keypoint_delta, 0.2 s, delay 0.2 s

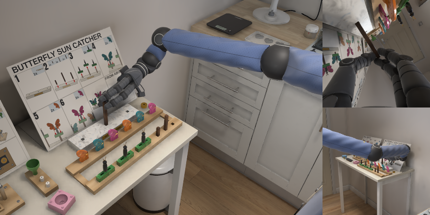R -153 721 908, -58 17 -80, 58 -59 -55, 0, tips 0 -12 176, 15 12 178, -15 4 176. Base. Camera 844, 4 63 78, 100 -6 0

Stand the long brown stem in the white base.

R501510499500500501500500501t500505498i500492497m500500500 B500500500
